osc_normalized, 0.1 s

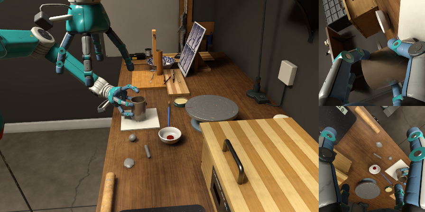R 412 78 1160, 0 0 -100, 0 100 0, 126, tips 0 -73 123, 72 0 123, 0 72 123, -72 0 123. L 466 427 880, 70 -71 -6, -28 -20 -94, 81, tips 0 41 123, 13 0 123, 0 -53 123, -58 0 127. Camera 512 -424 1339, 5 87 -49, 100 -7 -2

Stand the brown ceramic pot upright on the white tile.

[0.000, 0.000, 0.000, 0.000, 0.000, 0.000, -1.00, 0.000, 0.000, 0.000, 0.000, 0.000, 0.000, 0.000, 0.000, 0.000, 0.000, 0.000, 0.000, -0.003, 0.005, -0.006, 0.000, 0.000, 0.000, -0.27, 0.000, 0.000, 0.000, 0.000, 0.000, 0.000, 0.000, 0.000, 0.000, 0.000, 0.000, 0.000]
